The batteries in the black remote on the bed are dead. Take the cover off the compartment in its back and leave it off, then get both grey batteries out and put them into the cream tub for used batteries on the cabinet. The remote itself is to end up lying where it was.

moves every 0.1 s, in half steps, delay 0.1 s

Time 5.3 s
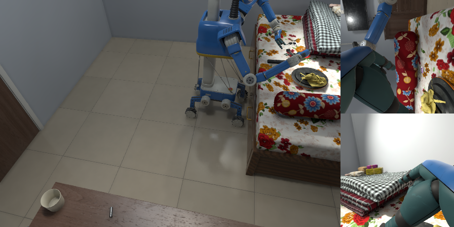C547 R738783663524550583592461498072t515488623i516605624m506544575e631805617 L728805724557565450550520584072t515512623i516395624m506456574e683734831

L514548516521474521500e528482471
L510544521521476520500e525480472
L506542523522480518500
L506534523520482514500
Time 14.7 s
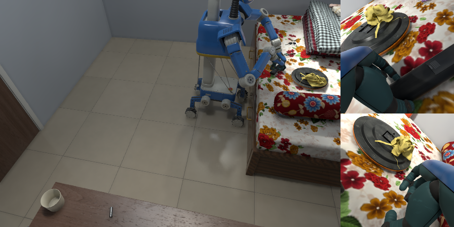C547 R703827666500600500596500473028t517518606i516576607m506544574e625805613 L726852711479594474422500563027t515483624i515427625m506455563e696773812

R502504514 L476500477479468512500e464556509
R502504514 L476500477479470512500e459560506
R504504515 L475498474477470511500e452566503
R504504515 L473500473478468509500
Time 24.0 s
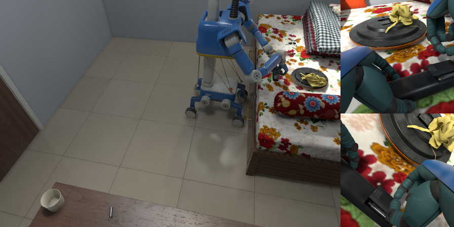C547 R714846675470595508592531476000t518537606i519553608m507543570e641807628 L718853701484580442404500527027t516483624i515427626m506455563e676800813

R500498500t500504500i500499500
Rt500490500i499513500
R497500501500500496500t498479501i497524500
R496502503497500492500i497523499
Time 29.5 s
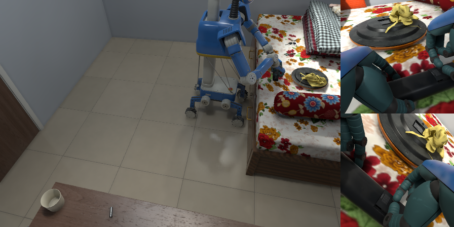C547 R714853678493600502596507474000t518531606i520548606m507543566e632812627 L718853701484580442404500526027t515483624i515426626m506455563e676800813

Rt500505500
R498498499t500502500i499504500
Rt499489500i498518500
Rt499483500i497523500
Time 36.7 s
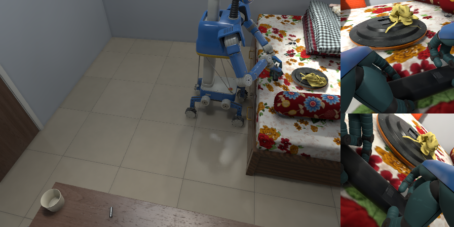C547 R710854679508600498596492474018t517524605i517569606m506544571e624815626 L718853701484580442404500526027t515483624i515426626m506455563e676800813

Rt500502500i500497500m500500497
Rt501502500m500500497
Rt500503500i500498500
Rt501503500i500498500
R500498500501500503500
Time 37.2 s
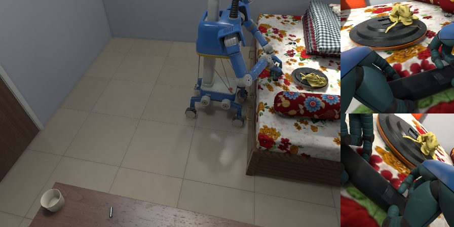C547 R710854679508600498596492475015t517526605i517567606m506544567e624815626 L718853701484580442404500526027t515483624i515426626m506455563e676800813

R501498498502500510500i500498500m500500499
R501498498502500510500t500503499i500498500
R500498500501500507500
Rt500503499i500498500
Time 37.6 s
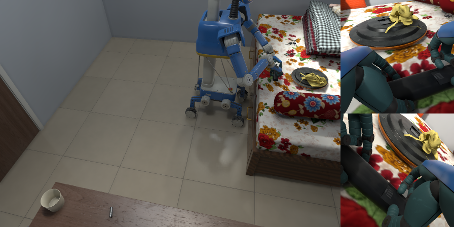C547 R710854679503600499597497475014t517527606i518566606m506544566e626814626 L718853701484580442404500526027t515483624i515426626m506455563e676800813

Ri500497500
Rt500503499m500500499
hold
hold
R500498500
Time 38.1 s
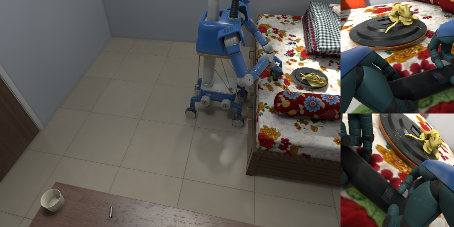C547 R710854679502600499597498474013t517527606i518566607m506544566e626814626 L718853701484580442404500526027t515483624i515426626m506455563e676800813

R500494500
R498490499
R498486499
R500480500t501503500i500497500
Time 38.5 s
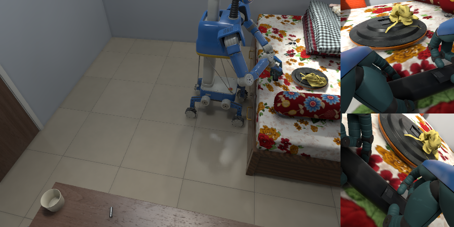C547 R710853679502600499597498474011t517529606i518564607m506544565e626814626 L718853701484580442404500526027t515483624i515426626m506455563e676800813

R500476500t501503500
R497482501i501498500m500501498
Rt500503501i500496501m500500509
Rt500503501m500499509
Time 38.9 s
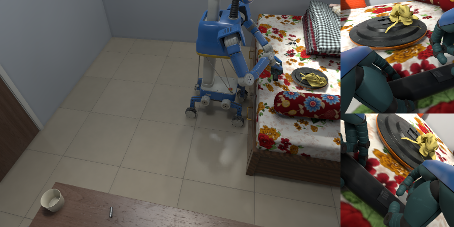C547 R710849679502600499597498475006t518532605i518562607m506544565e627814626 L718853701484580442404500526027t515483624i515426626m506455563e676800813

Rt500503501i500496501
Rt500503500i501495500
Ri501495500
Rt500499500i501495500
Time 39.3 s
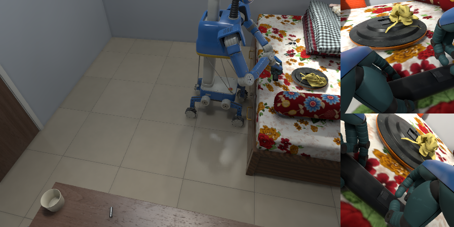C547 R710849679502600499597498475000t518535606i518557608m506543574e627814626 L718853701484580442404500526027t515483624i515426626m506455563e676800813

Ri500499500
Rt500500499i500499499
R500498500t500497500i499505500
R501498498501500503500t499490501i498514500
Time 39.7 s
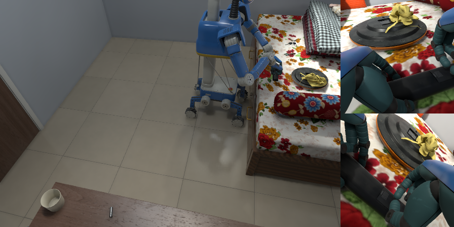C547 R710849679502600499597498474000t518535606i519554607m506543574e627814626 L718853701484580442404500526027t515483624i515426626m506455563e676800813

R503498499502500505500t498486500i497521500
R503500499502500505500t498486501i498518500
R504500497502500505500t499490500
R504500497502500505500t500495500
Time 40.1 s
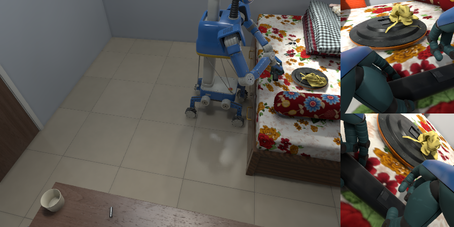C547 R710850679498600500597502474023t516521607i516574608m506543574e628813626 L718853701484580442404500526027t515483624i515426626m506455563e676800813

R505500498502500505500
R503502499502500505500
R503502499502500505500
R504502497502500505500 Lt499487498
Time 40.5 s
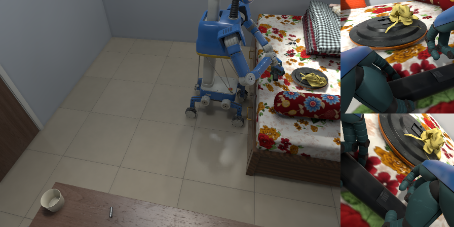C547 R711850679494600501596506474027t516518606i516576608m506543574e630813627 L718853701484580442404500526027t515483624i515426626m506455563e676800813

R504500497502500505500
R504500497502500505500
R504500497 Lt500486498i502514497
R503500499501500503500 Lt500483497i502517496
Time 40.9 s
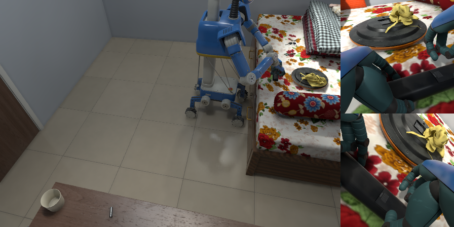C547 R712851679490599503596510475027t516518606i516576608m506543574e631813627 L718853701484580442404500526027t515483624i515426626m506455563e676800813

Lt500480496i502519495
Lt501478495i503521494
R498498499 Lt501475494i503524493
Lt500481497i502517496
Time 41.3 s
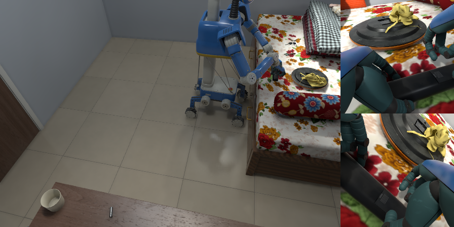C547 R712851679489599503596511475027t516518606i516576608m506543574e632812628 L718853701484580442404500526027t515483624i516427625m506455563e676800813

Lt501480496i502518495
Lt501478496i502521495
R498498499 Lt500484497i501515497m500500499
R498508499 Lt500486498i501513498
R498518499 Lt500487498i501512498
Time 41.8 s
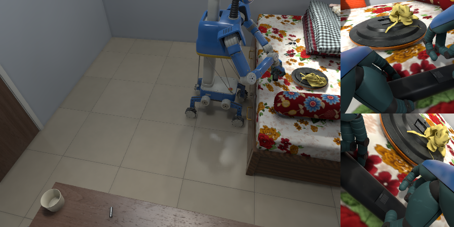C547 R712851678489599503596511475027t516518606i516576608m506543574e632812628 L718853701484580442404500526027t515483624i515427625m506455563e676800813

R498516499
Lm500500501
hold
hold
Rt501510500i501489500
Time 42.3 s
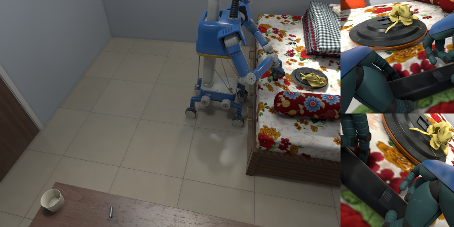C547 R712854678489599503596511475028t516518606i516576608m506543574e631813628 L718853701484580442404500527027t515483624i515426626m506455562e676800813

Rt501512500i501488500
hold
Rt500496500i500498500 Lt501486498i502514497
Rt500497499i500498499 Lt501483497i503517496
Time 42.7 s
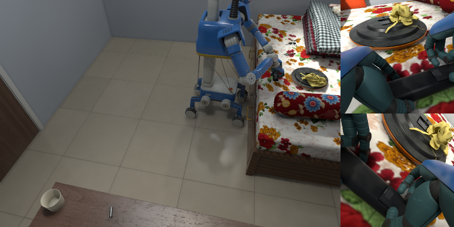C547 R712854678489599503596511475017t516523607i517567608m506543574e631813628 L718853701484580442404500526027t515483624i515426626m506455563e676800813

Rt500499499i501497498m500500497 Lt501481496i503519495
Rt500502499i500498499 Lt501478495i503521494
Rt500504499i500497499m500500497 Lt501475494i503524493
Rm500500497 Lt501473493i503526492
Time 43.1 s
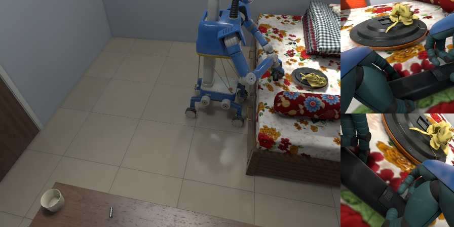C547 R712854678489599503596511475018t516522606i517566607m506543571e631813628 L718853701484580442404500526027t515483624i516427625m506455563e676800813

Ri500497500m500500497
Rm500500497
Rm500500497
hold
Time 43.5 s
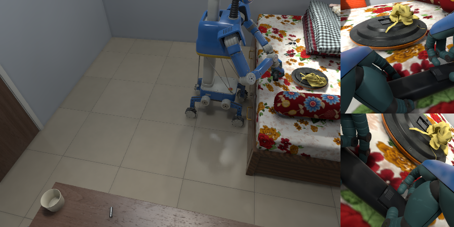C547 R712854678489599503596511475017t516523606i517566607m506543568e631813628 L718854701484580442403500526026t515482624i516427625m506455563e676800813

hold
R498498499
R498496499m500501499
R500494500
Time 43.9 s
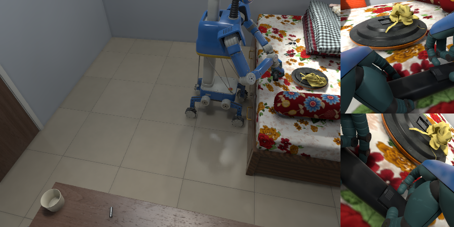C547 R712854678489599503596511475017t516523606i517566607m506543566e631813628 L718854701484580442404500526026t515482624i516427625m506455563e676800813

R500492500t501503500i501496499m500501499
R500490500 Lt502476495i502524494
R498490499i500496499m500500499 Lt502477495i502522494
R498488499t500502500i500497500 Lt501483497i501516496
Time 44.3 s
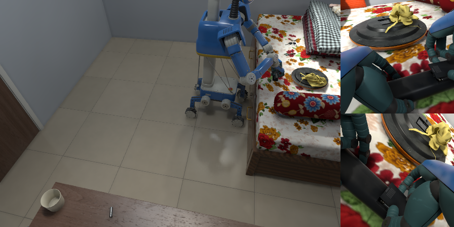C547 R712853678489599503596511475012t517526606i518561607m506545565e631813628 L718853701484580442404500526026t515482624i516427625m506455563e676800813

R498484499t500502499i500497500 Lt501488498i501512498
R500480500t500503499i500497500
R500484500
Rt500503500i500498500 Lt501486498i501514497
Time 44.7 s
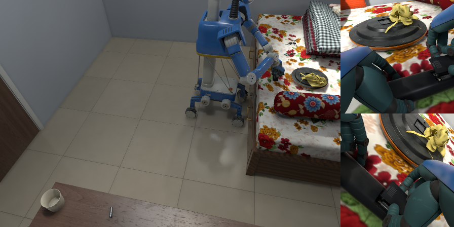C547 R712851678489599503596511475008t517528605i518558607m506544564e632812628 L718853701484580442404500527027t515483624i515426625m506455563e676800813

R498496499i500498500 Lt501484497i501517496
Rt500502500i500498500 Lt502481496i502519495
Rt500502500i500497500 Lt502478496i503522495
R500496491t501502500 Lt502474494i503525493
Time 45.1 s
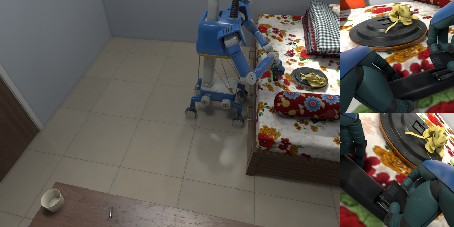C547 R712850678489599503596511475005t517531605i519556607m506544564e632812628 L718853701484580442404500527027t515483624i515427625m506455563e676800813

R504494475t501503499i501497499 Lt502473494i503526493
R507494454499502497500i500497499
R512494436498502495500t500503499 Lt502475495i504523494
R514496431498500495500i500497499 Lt502482496i503517496
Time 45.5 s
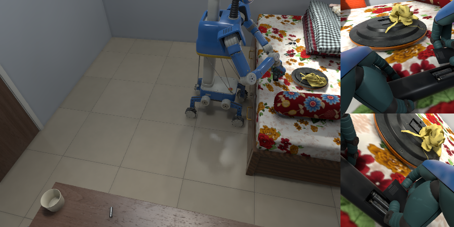C547 R714849672490599502596510474001t518533606i519554607m506544564e630811623 L718853701484580442404500527026t515483624i514427625m506455563e676800813

R514506436500500496500e484484465 Lt501488498i502512498m500500499
R509518446499500497500t499503499i501496499
R505528462
R503530477 Lt501484498i501515497
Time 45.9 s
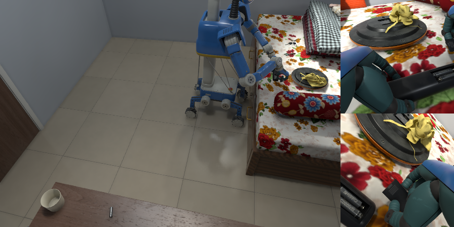C547 R716852660493600502596507474000t518534606i519554608m506544564e627809618 L718853701484580442404500526027t515483624i516426626m506455562e676800813

R502526483 Lt501482497i502518496m500500501
R499516488 Lt501479496i502520495
R498506495 Lt501486498i502514497
Lt501487498i501512498
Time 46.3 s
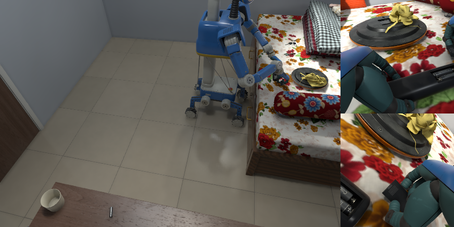C547 R717857657493600502596507474000t518534606i519553608m506544564e625809618 L718853701484580442404500526027t515483624i515427625m506455563e676800813

hold
Lt501484497i501515497
Rt500501499i500498499
Rt500501500i500499500 Lt500487498i501512497
Rt500498500i500502500
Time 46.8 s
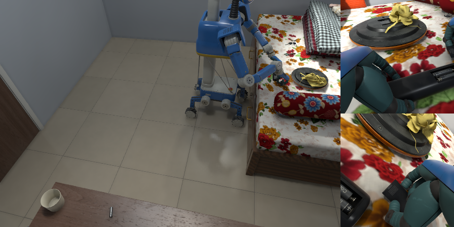C547 R717857656493600502596507474000t518534606i519554608m506544564e625809618 L718853701484580442404500527027t515483624i515426625m506455563e676800813

Rt500495501i500504500
Rt499491500i499512499m500500502 Lt501485497i502515497
Rt497484500i497521499m500499506 Lt501482497i502518497
Rt499489500i498517500m500500506 Lt502479496i503520496
